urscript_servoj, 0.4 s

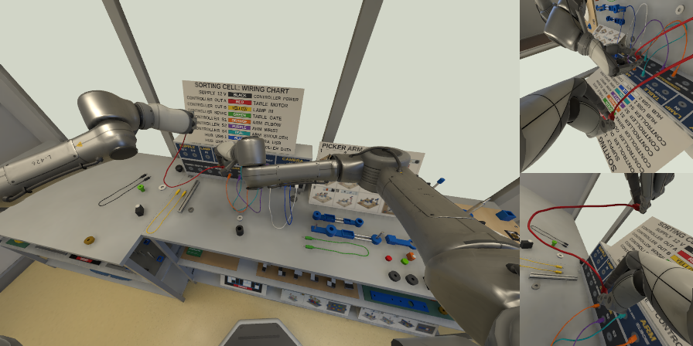R joints 70 30 -78 108 23 -57 69, 643 122 1047, 24 17 -95, 74 60 30, 0, tips 17 38 134, 18 58 135, 7 48 68, -11 46 60. L joints 47 70 -38 127 56 -41 -52, 685 218 1219, 93 -1 -36, 9 98 20, 0, tips 17 -40 135, 17 -61 136, 7 -49 67, -11 -47 60. Torso joints 797. Base. Camera 138 -1 1500, 72 -3 -70, -3 -100 0
servoj([1.2226, 0.5290, -1.3572, 1.8777, 0.4017, -1.0000, 1.1996]) # right
rq_move(255) # right
set_thumb([0.017, 0.038, 0.134]) # right
set_index([0.018, 0.058, 0.135]) # right
set_middle([0.007, 0.048, 0.068]) # right
set_ring([-0.011, 0.046, 0.060]) # right
servoj([0.8170, 1.2248, -0.6570, 2.2219, 0.9693, -0.7219, -0.9131]) # left
rq_move(255) # left
set_thumb([0.017, -0.040, 0.135]) # left
set_index([0.017, -0.061, 0.136]) # left
set_middle([0.007, -0.049, 0.067]) # left
set_ring([-0.011, -0.047, 0.060]) # left
set_torso([0.797])
set_base([0.000, 0.000, 0.0000])

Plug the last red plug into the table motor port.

servoj([1.3155, 0.5352, -1.4410, 1.9126, 0.3411, -1.0345, 1.0472]) # right
set_thumb([0.020, 0.069, 0.119]) # right
set_index([0.024, 0.028, 0.119]) # right
set_ring([-0.011, 0.046, 0.061]) # right
servoj([0.7819, 1.2668, -0.7547, 2.1565, 1.1149, -0.6744, -1.0853]) # left
set_thumb([0.020, -0.058, 0.128]) # left
set_index([0.020, -0.044, 0.129]) # left
set_base([0.000, 0.000, -0.0001])
